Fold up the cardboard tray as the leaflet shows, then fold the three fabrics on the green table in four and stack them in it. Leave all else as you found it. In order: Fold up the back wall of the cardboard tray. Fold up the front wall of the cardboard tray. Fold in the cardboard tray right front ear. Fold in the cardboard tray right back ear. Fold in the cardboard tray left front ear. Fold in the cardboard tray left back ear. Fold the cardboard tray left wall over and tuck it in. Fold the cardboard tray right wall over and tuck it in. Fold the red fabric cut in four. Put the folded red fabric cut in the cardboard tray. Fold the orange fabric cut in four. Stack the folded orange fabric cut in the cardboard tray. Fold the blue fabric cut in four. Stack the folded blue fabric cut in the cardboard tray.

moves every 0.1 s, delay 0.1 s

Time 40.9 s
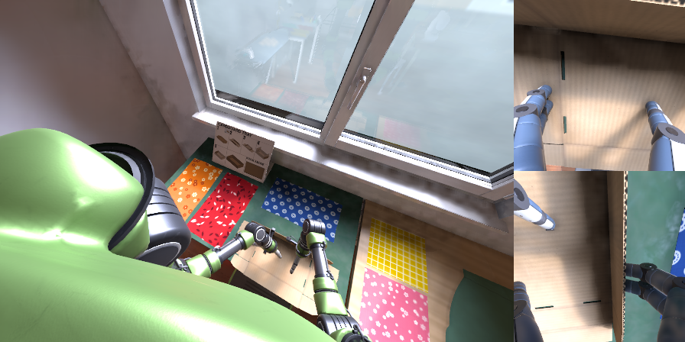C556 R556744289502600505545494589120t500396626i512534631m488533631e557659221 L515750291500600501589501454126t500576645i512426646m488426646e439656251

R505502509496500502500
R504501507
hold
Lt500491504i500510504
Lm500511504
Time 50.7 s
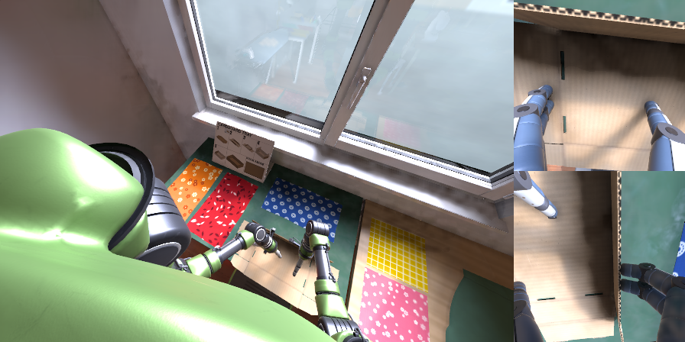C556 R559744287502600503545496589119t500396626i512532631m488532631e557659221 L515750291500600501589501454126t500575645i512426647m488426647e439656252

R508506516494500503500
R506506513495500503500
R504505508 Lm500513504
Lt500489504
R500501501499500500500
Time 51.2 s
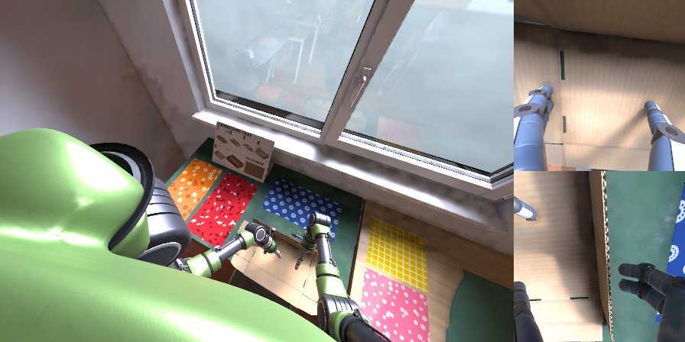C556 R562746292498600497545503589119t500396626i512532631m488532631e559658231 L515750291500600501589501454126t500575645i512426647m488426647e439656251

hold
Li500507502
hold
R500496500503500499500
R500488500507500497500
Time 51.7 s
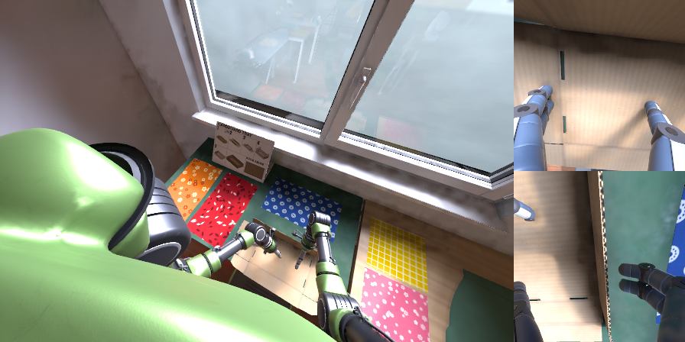C556 R562746292499600497545503589119t500396626i512532631m488532631e559658231 L515750291500600501589501454126t500575645i512426647m488426647e439656252

R500480499510500495500
R500475500512500493500
R500478500511500494500
R500487500
R500495500 Lm500512504
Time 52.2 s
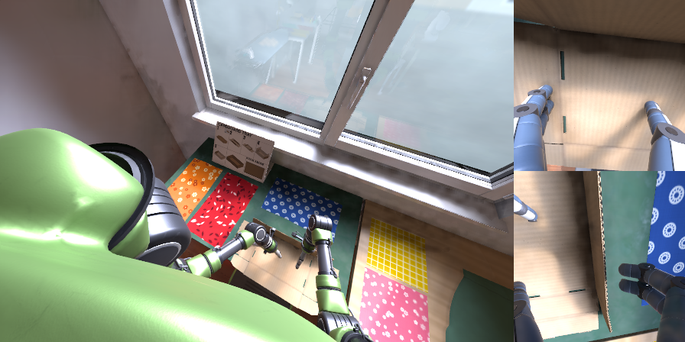C556 R563737293506599512545486588119t500396626i512532631m488532631e557659219 L515750291500600501589501454126t500575645i512426647m488426647e439656252

Li500506502
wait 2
Lt500490504
Rt500511509i500510509m500510509
Rt500536519i500532516m500532516
Rt500521515i500536514m500536514
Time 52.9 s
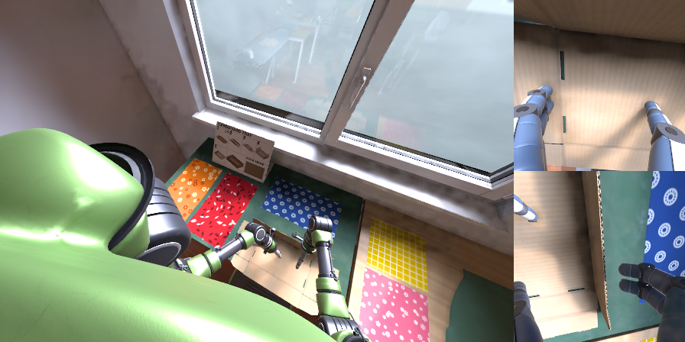C556 R562737293506599512545486588119t500407635i512543640m488543640e557659219 L515750291500600501589501454126t500575646i512426647m488426647e439656252

Rt500518510i500526507m500526507
Rt500505503
Ri500505500m500505500 Lt500490504
Ri500505500m500505500
Rt500501501
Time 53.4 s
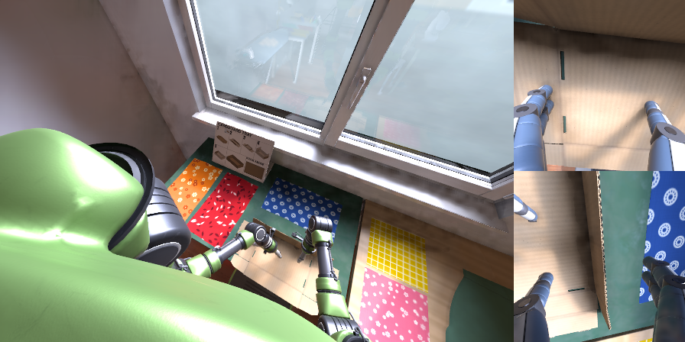C556 R562737293506599512545486588126t500425645i512573647m488573647e557659219 L515750291500600501589500454126t500575646i512426647m488426647e439656252

hold
R499500498t500505501i500495500m500496500 Li500505502
R492499484503500499500t500512500i500488500m500488500
R483499468505500497500 Lm500511504
R477500455507500496500t500510499i500489499m500490499
R475500451508500496500t500511499i500489499m500490499
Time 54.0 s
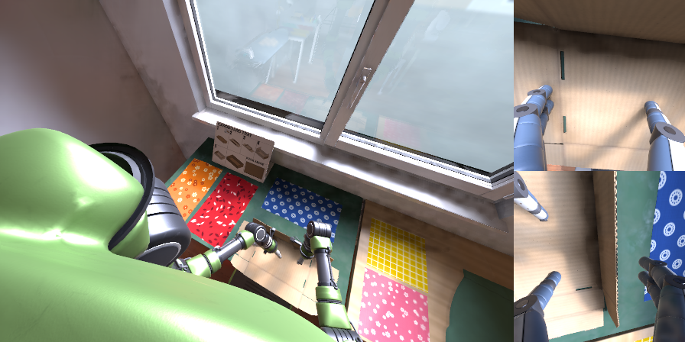C556 R558737284509598517545481588108t500437646i512561647m488562647e556658207 L515750291500600501589500454126t500575646i512426647m488426647e439656251

R474503451508500496500t500512500i500489500m500489500
R474505452508500496500t500512500i500488500m500489500
R474508453508500496500t500513498i500487497m500488499
R474509453508500497500t500512494i500488494m500488496
R474510453508500497500t500513489i500487488m500488491
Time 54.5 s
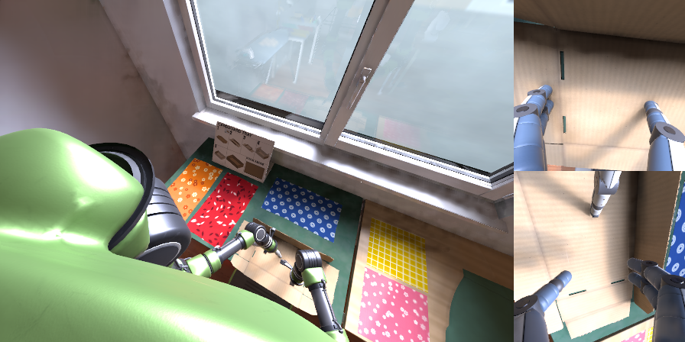C556 R547739265516595528543468584071t500456644i512542644m488545646e564653184 L516750291500600501589500454126t500575646i512426647m488426647e439656252

R474510453508500497500t500512486i500489487m500486485
R476510456508500497500t500506499i500496499m500495499
R479512460507499498500t500501497i500499497m500500497 Lt500491503
R483514467506499499500t500501499i500500499m500500499
R486515474504500499500t500511493i500492495m500491494
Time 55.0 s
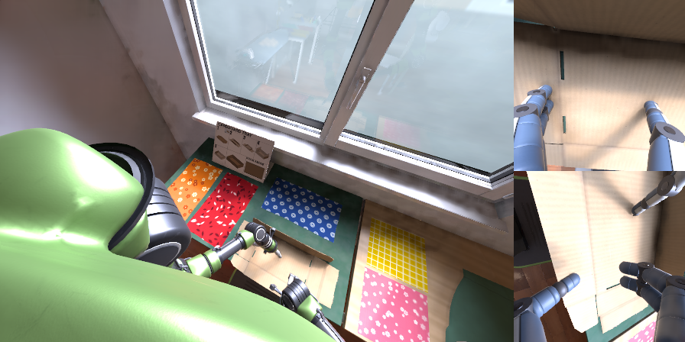C556 R538743247520590539541456580051t500465634i512533634m488535637e588647185 L515750291500600501589500454126t500575646i512426647m488426647e439656252

R489516482503500499500t500501496i500499496m500499496
R492516488502500499500t500502499i500498499m500499500
R495516493t500496499i500502499m500501497
R497515495
R498514498i500501499
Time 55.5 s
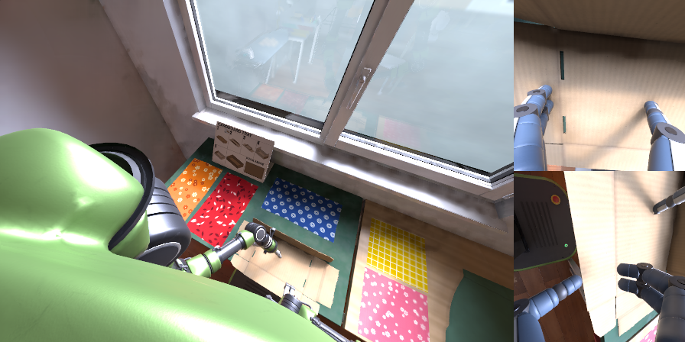C556 R535750241522588542540453579046t500468630i512531631m488530631e594648195 L515750291500600501589500454126t500575646i512426647m488426647e439656252

R499513499
R500512500500500500500 Lt500492503
R500511501
R500508501
hold
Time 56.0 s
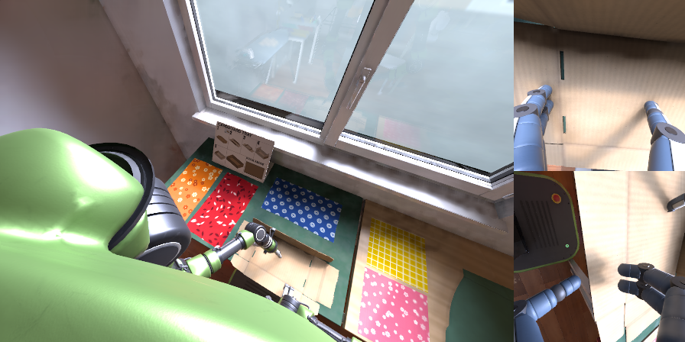C556 R535755241522588542540453578046t500468630i512531631m488531630e592650197 L515750291500600501589500454126t500575646i512426647m488426647e439656252

Lm500512503
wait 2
Li500506503
hold
R499500502 Lt500492503m500512504
Li500506502
hold
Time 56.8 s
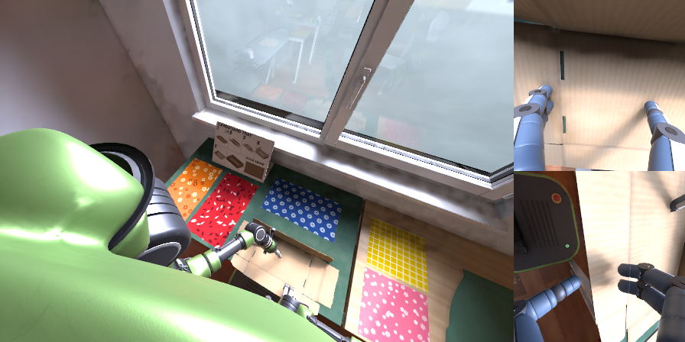C556 R534755241521588542540453578046t500468630i512531631m488531630e592650197 L515750291500600501589500454126t500575646i512426647m488426646e439656252

hold
Lm500511504
Li500506502
hold
R502501504
R505503510
R507504514
R507503514 Lm500511505
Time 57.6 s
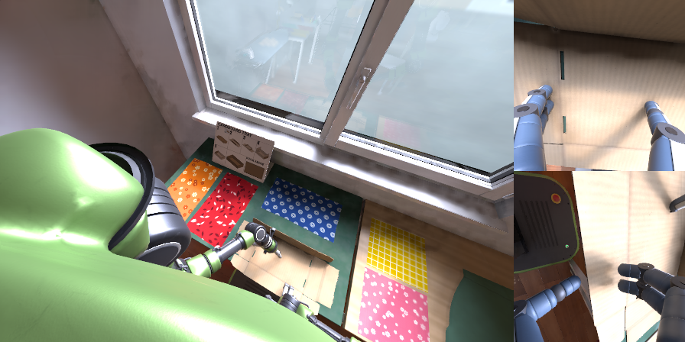C556 R535755243521588542540453578046t500468630i512531631m488531630e590650194 L515750291500600501589501454126t500575645i512426647m488426646e439656252

R506501513
R506500512
R505498510 Lm500510504
R503494506
R501490503499500500500 Lm500510503
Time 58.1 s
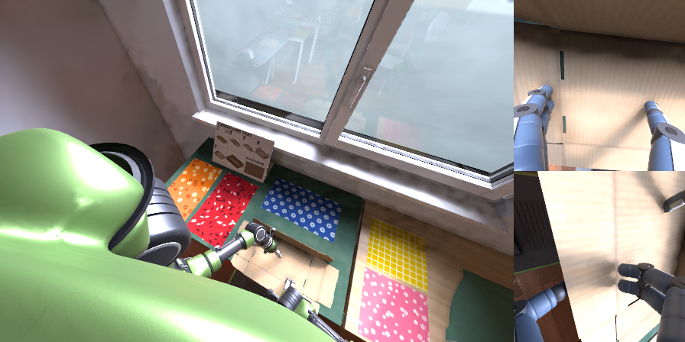C556 R538756248521588542540453579047t500467630i512531631m488531630e586650190 L515750291500600501589501454126t500575646i512426647m488427648e439656252

R500487501 Lt500493503
R500486501499500501500
R500485502498500501500t500502499 Lm500510503
R501484504t500503499
R502483505498500501500
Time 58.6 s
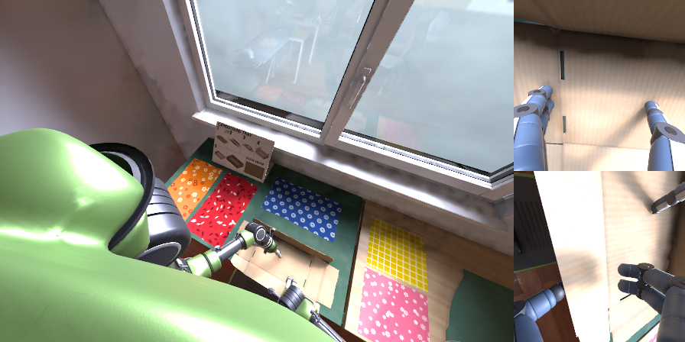C556 R538751248521589541541454579048t500466630i512531631m488531630e586649187 L515750291500600501589501454126t500575646i512427647m488427647e439656252

R502484506497500501500t500504498 Lm500509503
R503485508495500502500
R504486510494500503500t500505498 Li500505501m500509502
R504486512494500503500
R505487513494500503500t500507497 Li500504501
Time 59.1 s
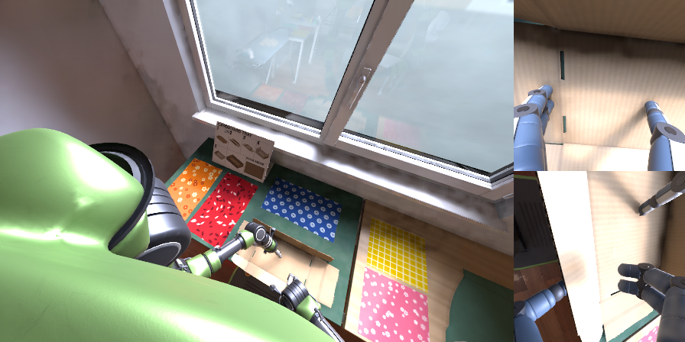C556 R540745251519591537541459581050t500464631i512531631m488531630e580649182 L515750291500600501589500454126t500575646i512427647m488427647e439656252

R505489514493500503500t500508497
R506491516493500503500t500509496
R507493517493500503500t500509496
R507495518494500503500t500509496 Lm500508504
R507497518494501503500t500509496
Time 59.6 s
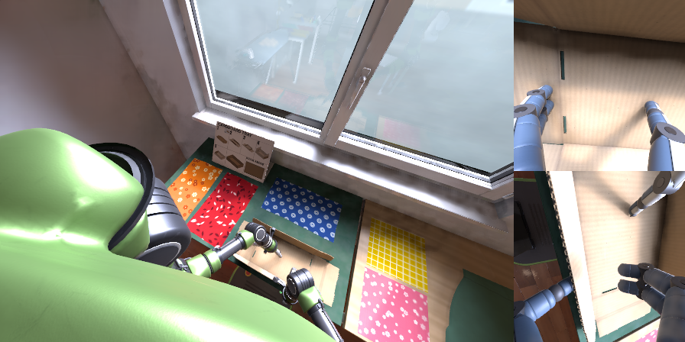C556 R542742256515595529543468585048t500466630i512531631m488531630e569651181 L516750292500600501589500455126t500575646i512427646m488427646e439656252

R507499519495501503500t500509497 Li500503502
R508501519495500503500
R508503519495500502500t500508498
R508505518495500502500
R507507517496500501500 Lt500492502
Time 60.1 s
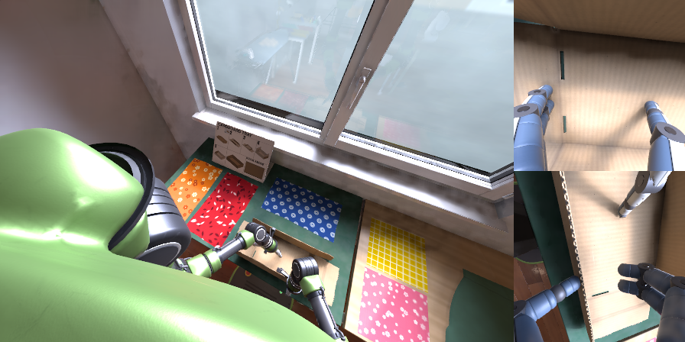C556 R545742262510597521544477587045t500469629i512531631m488531630e562654187 L516750292500600501590501455126t500575646i512427647m488427647e439656252

R507508516496500502500 Lm500507502
R506509515
R506509513497501501500t500506499 Li500503501
R504510511498500501500t500505499
R504510510t500504500
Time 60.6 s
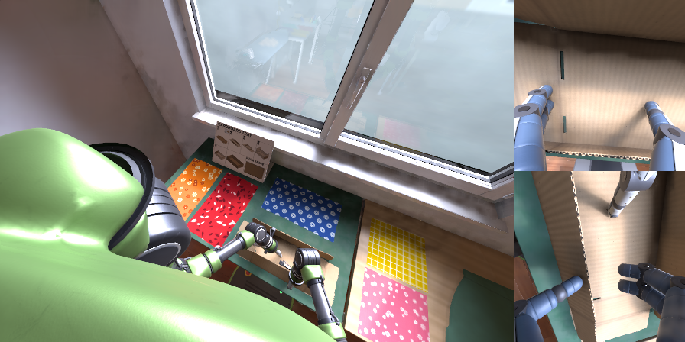C556 R547745266508598516545482588044t500470628i512531631m488531630e559656194 L516750292500600501590501456126t500575645i512426647m488426647e439656252

R503510509 Lt500493504i500503501m500507503
Rt500504501
Rt500504502
hold
R503507507t500503503 Li500502501
